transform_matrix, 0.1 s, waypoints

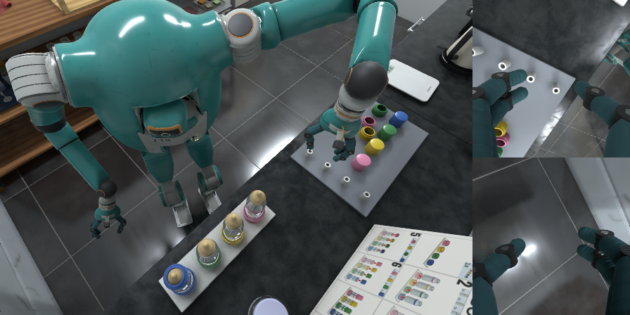R 149 -386 465, 35 -37 -86, -15 -93 34, 61, tips 0 -39 145, 12 39 146, -12 39 146. L 374 348 977, 2 -2 -100, -71 -70 0, 55, tips 0 37 145, 12 -36 147, -12 -36 146. Base. Camera 598 -35 1536, -46 23 -86, 41 91 3
right matrix: 0.926 -0.147 0.348 0.149 -0.007 -0.928 -0.373 -0.386 0.378 0.343 -0.860 0.465; gripper: 0.061; thumb: 0.000 -0.039 0.145; index: 0.012 0.039 0.146; middle: -0.012 0.039 0.146
left matrix: 0.702 -0.712 0.019 0.374 -0.712 -0.702 -0.018 0.348 0.026 -0.001 -1.000 0.977; gripper: 0.055; thumb: 0.000 0.037 0.145; index: 0.012 -0.036 0.147; middle: -0.012 -0.036 0.146
base: 0.000 0.000 0.000

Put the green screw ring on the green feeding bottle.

right matrix: 0.926 -0.147 0.347 0.148 -0.007 -0.928 -0.374 -0.386 0.377 0.344 -0.860 0.465
left matrix: 0.899 -0.438 0.018 0.348 -0.438 -0.899 -0.004 0.439 0.018 -0.004 -1.000 0.963; thumb: 0.000 0.036 0.145; index: 0.012 -0.035 0.147
